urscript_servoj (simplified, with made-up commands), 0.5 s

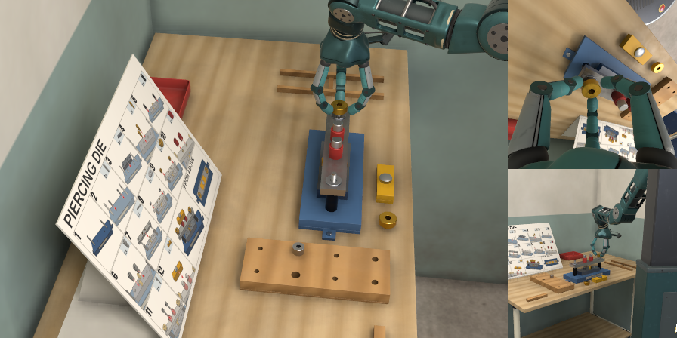R joints -15 36 58 -27 -82 -112, 571 106 918, -11 14 -98, -60 78 18, 33, tips 0 -26 151, 21 12 151, -22 13 152. Torso joints 800. Base. Camera -131 1168 1849, 49 -57 -66, -75 -66 0
servoj([-0.2641, 0.6245, 1.0042, -0.4790, -1.4301, -1.9477])
rq_move(198)
set_thumb([0.000, -0.026, 0.151])
set_index([0.021, 0.012, 0.151])
set_middle([-0.022, 0.013, 0.152])
set_torso([0.800])
set_base([0.000, 0.000, 0.0000])

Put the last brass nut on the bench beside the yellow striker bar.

servoj([-0.2504, 0.7863, 0.6926, -0.3629, -1.8485, -0.7976])
rq_move(174)
set_thumb([0.000, -0.031, 0.152])
set_index([0.027, 0.016, 0.153])
set_middle([-0.027, 0.016, 0.152])
set_base([0.000, 0.000, -0.0002])
